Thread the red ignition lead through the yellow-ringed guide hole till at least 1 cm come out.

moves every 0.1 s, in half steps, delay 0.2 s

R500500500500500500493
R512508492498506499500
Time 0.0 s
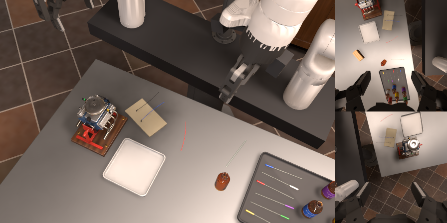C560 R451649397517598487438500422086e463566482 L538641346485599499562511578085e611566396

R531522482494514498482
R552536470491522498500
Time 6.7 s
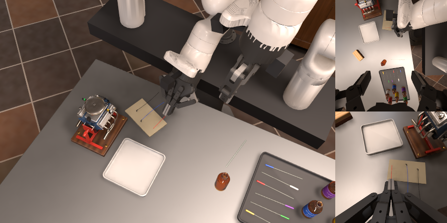C560 R504705368460583460429500571000e534590462 L538641346485599499562511578085e611566396

R493518502e503508484
Re500502494
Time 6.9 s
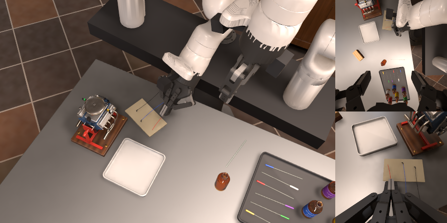C560 R502708369458583462433501575000e535591460 L538641346485599499562511578085e611566396

hold
hold
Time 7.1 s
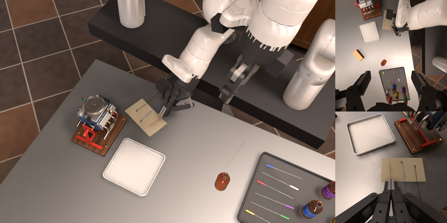C560 R502709369458582462434500575000e535592459 L538641346485599499562511578085e611566396

hold
hold
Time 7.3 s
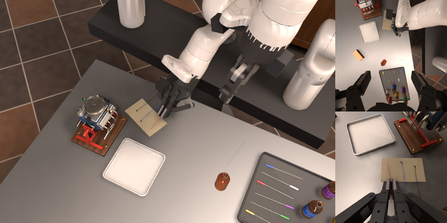C560 R502709369458583462434500575015e535592459 L538641346485599498562511578085e611566396

hold
R500502500500490500500
R500504500500482500485
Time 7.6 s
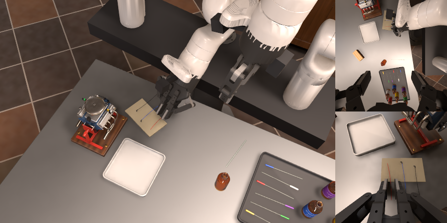C560 R502709369458583462434500575015e535592459 L538641346485599499562511578085e611566396

R499504502500486500500
hold
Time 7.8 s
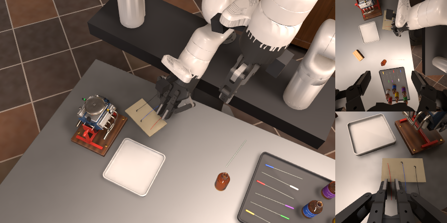C560 R502709369460583460430500571015e534590459 L538641346485599499562511578085e611566396

hold
hold
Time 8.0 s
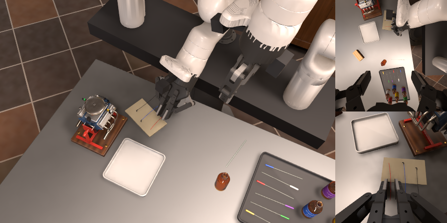C560 R502709369462583459427500569010e533590460 L538641346485599499562511578085e611566396

hold
hold
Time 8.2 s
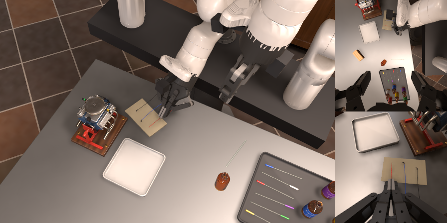C560 R502709369462583459427500568000e533590460 L538641346485599499562511578085e611566396

hold
hold
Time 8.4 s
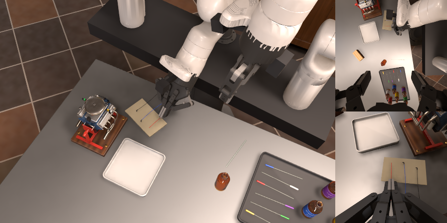C560 R502709369462583459427500568000e533590460 L538641346485599499562511578085e611566396

hold
hold
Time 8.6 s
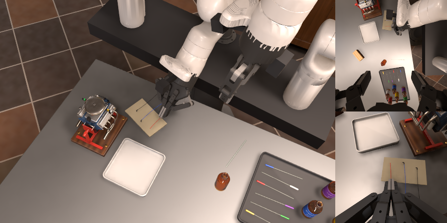C560 R502709369462583459427500569000e533590460 L538641346485599499562511578085e611566396

hold
R500490500
R498478499
R498462499
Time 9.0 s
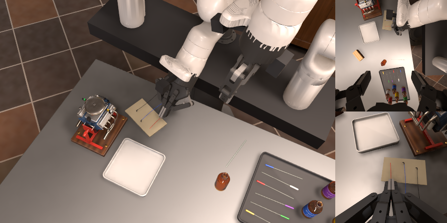C560 R502709369461583459427500569000e533589460 L538641346485599499562511578085e611566396

R500454500
R500466500
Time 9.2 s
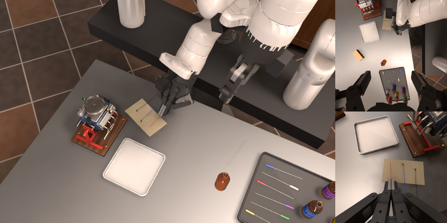C560 R502705369462583459427500568000e531587462 L538641346485599499562511578085e611566396

R500490500
hold
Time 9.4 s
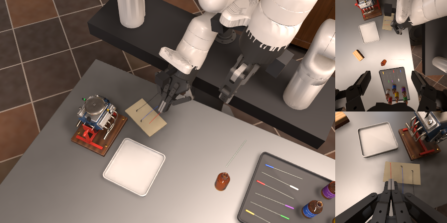C560 R502700369462583459427501568000e528585463 L538641346485599499562511578085e611566396

hold
hold
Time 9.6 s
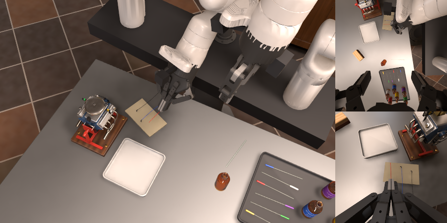C560 R502700369462583459427500569000e528585463 L538641346485599499562511578085e611566396

hold
hold
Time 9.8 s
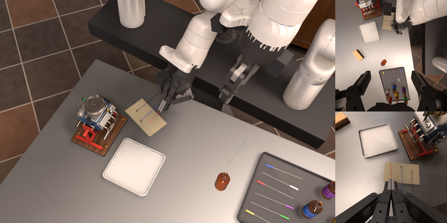C560 R502700369462583459427500569000e528585463 L538641346485599499562511578085e611566396

hold
hold
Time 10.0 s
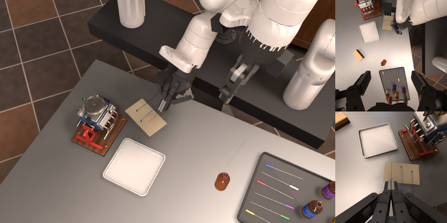C560 R502700369462583459427500569000e528585463 L538641346485599499562511578085e611566396

hold
hold
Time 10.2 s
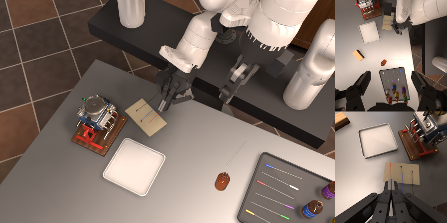C560 R502701369462583459427500569000e529585463 L538641346485599499562511578085e611566396

hold
hold
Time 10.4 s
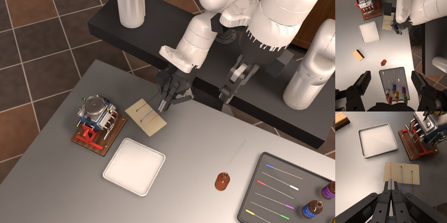C560 R502701369462583459427500569000e529585463 L538641346485599499562511578085e611566396

hold
hold
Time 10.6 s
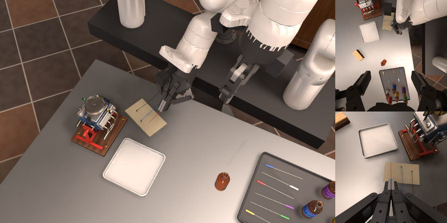C560 R502701369462583459427500569000e529585463 L538641346485599499562511578085e611566396

hold
hold
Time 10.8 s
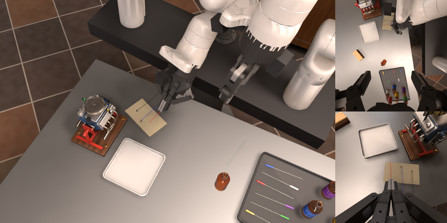C560 R502701369462583459427500569000e529585463 L538641346485599499562511578085e611566396

hold
hold
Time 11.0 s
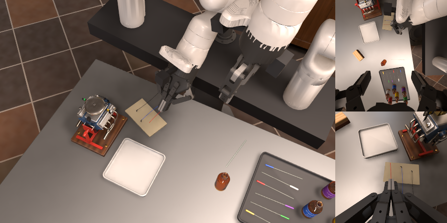C560 R502701369462583459427500569000e529585463 L538641346485599499562511578085e611566396

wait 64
R482484506499494502500 L485516503502494507485
R461464512497486503500 L468534507505488515461
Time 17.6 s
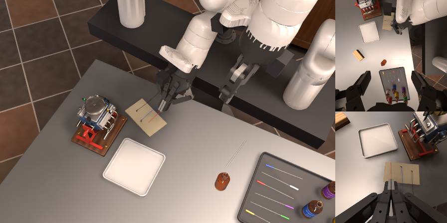C560 R502701369462583459427500569000e529585463 L538641346485599499562511578085e611566396

R442446516496480502500 L456548512510482522500
R432438518495476503500 L447556513512478526460
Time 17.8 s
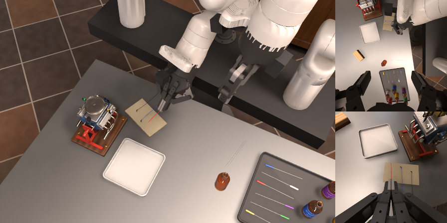C560 R499698370462582457425500566000e524582466 L536644346481598499559512580085e611566397

R426442519495474503500 L441560513512478529500
R429456516497476503500 L443560515511478530460
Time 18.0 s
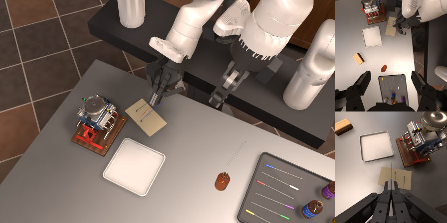C560 R493692371465581453420501560000e514576472 L530649348473596502552513584081e611566397

R438478511497482503500 L444558513511478530460
R452498504497490503500 L446558514509478529460
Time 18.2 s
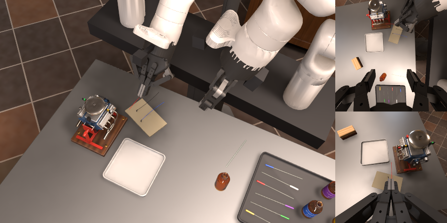C560 R485686373470580448414501551000e503571476 L524656349463593504544514589054e611566396

R473506498499496502500 L448556511509478529467
R488502495 L450554513509480526500
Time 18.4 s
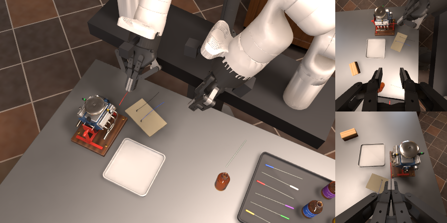C560 R478684374472579446411500546000e498569477 L517663351454588504535514593025e611566395

R498500496 L457548508507482522500
L465538510507486519500e494504464
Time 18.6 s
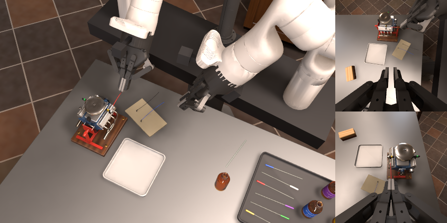C560 R476685374473579445411500545000e498569477 L512669352445583503526513596000e609566393

L471532507506488518500e501506456
R498500499 L471530507505488515500e501510446
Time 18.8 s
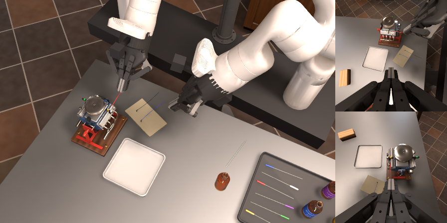C560 R476685374473579445411500545000e498569476 L507674353439579502519512597000e608567389

L475528505505490512500e504512443
R500500500 L482520503502492510500e507512448
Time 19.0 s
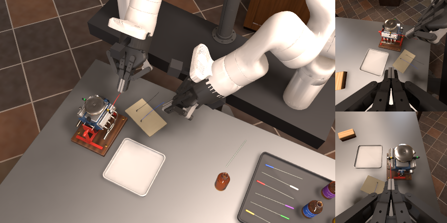C560 R476685374472579445411500545000e498569476 L504677354434575501514511598000e608567383

L487512502502494507500
L489512504502496507500
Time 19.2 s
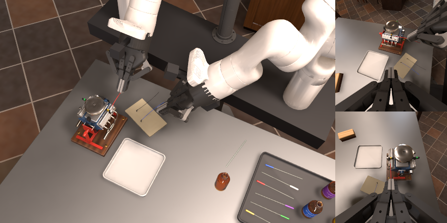C560 R476685373472579445411500545000e498569476 L501681354431572500510510599000e609569377

L487512502502496507500e520522430
L492514504503496505500e525530419
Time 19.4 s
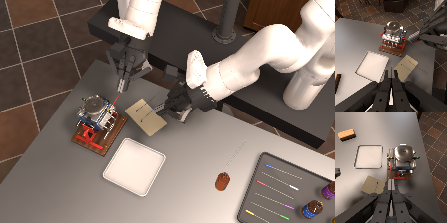C560 R476685374472579445411500545000e498569476 L500681354429571499508509599000e609570372

L493520505503496503500e527542400
L492518504503496503500e530560381
